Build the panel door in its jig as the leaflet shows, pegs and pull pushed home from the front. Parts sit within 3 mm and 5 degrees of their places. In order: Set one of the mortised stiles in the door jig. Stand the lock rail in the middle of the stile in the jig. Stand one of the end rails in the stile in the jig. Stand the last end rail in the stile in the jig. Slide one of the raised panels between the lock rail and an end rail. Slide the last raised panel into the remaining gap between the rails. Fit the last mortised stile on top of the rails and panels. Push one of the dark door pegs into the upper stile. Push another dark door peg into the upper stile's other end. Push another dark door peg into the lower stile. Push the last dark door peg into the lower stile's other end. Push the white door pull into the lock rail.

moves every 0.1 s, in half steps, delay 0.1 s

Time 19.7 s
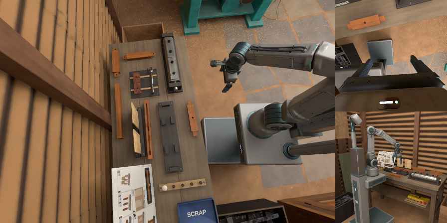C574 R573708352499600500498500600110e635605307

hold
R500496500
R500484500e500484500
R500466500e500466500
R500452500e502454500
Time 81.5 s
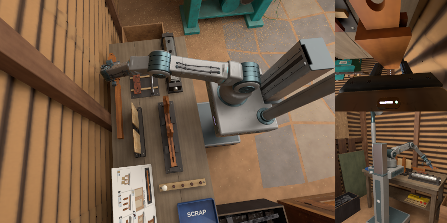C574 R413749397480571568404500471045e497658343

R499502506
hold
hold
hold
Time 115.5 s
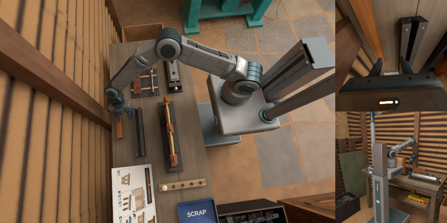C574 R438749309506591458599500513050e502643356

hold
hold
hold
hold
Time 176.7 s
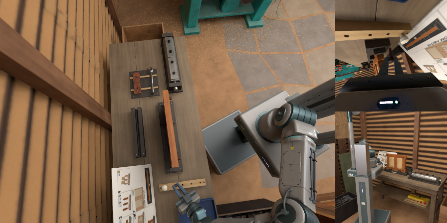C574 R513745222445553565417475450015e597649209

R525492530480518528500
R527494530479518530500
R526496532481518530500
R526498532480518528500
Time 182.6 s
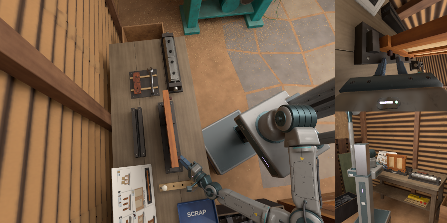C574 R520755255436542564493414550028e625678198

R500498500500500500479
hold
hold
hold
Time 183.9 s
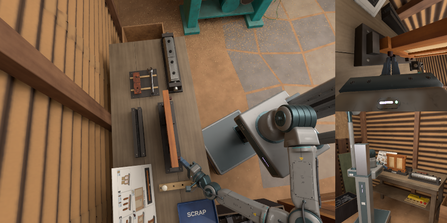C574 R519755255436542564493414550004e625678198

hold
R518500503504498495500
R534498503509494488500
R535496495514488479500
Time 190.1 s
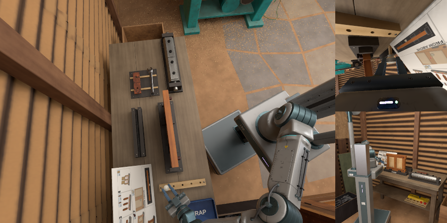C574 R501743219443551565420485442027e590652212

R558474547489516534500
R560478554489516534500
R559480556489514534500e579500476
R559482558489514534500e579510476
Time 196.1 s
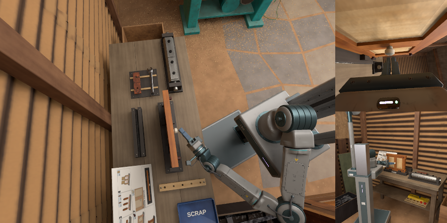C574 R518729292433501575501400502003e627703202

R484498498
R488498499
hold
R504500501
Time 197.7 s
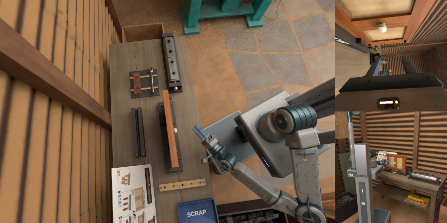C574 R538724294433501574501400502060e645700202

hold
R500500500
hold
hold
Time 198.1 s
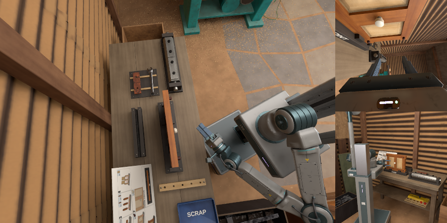C574 R542722295433501575501400502060e650698202

hold
hold
hold
hold
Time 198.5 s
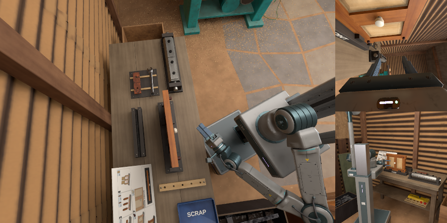C574 R542722295433501575501400502060e650698202

hold
hold
hold
hold
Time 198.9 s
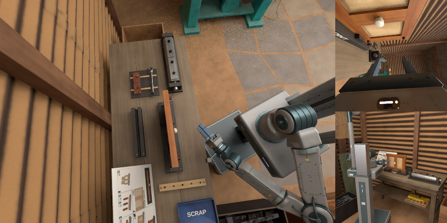C574 R542722295433501575501400502060e650698202

done
